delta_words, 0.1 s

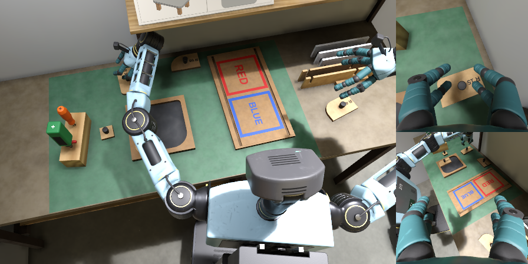R 410 730 530, -72 68 13, 27 10 96, 112, tips 19 -66 131, 19 66 131, -19 66 131, -19 -66 131. L -308 1000 753, -65 76 4, 5 0 100, 40, tips 19 28 131, 19 -28 131, -19 -28 131, -19 28 131. Base. Camera 1884, 0 90 43, 100 0 0

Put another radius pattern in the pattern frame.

R right 0 L down 13 close 3t500497499i500504499m500503499r500497499 B500500500
